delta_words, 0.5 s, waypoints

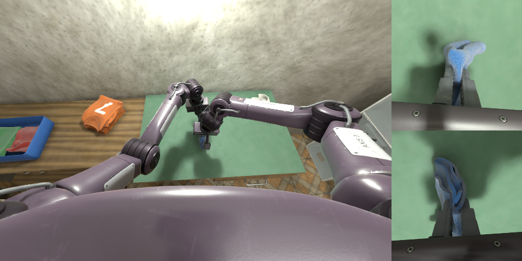R 31 653 348, -14 97 22, -99 -13 -4, 10. L 26 652 468, 17 98 6, 98 -17 0, 9. Base. Head 0 60. Camera 778, 0 87 50, 100 0 0

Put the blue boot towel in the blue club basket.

R right 3 up 22 near 4 ccw 1 tipleft 3 close 5 L right 1 up 23 near 4 tipaway 0 close 5 B500500500 E500500
